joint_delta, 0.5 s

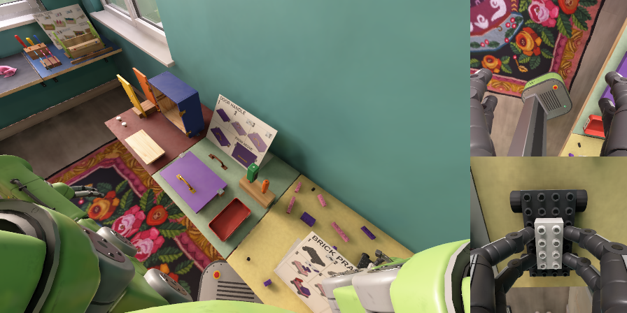R joints 75 7 10 64 151 97 115, 187 -581 52, 1 0 -100, 77 -63 0, 31, tips 19 -22 145, 18 24 146, -18 24 146, -18 -23 145. L joints 62 -23 86 47 56 -143 148, 268 550 329, 0 0 -100, 90 -44 0, 126, tips 18 74 147, 18 -74 147, -18 -74 147, -18 74 147. Torso joints 835. Base. Camera 103 5 955, 56 4 -82, 8 -100 0

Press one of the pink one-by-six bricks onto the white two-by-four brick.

R486464545552462583433516t500490501i500509500m500510500r500489501 L500501499500499501499500 B500500500
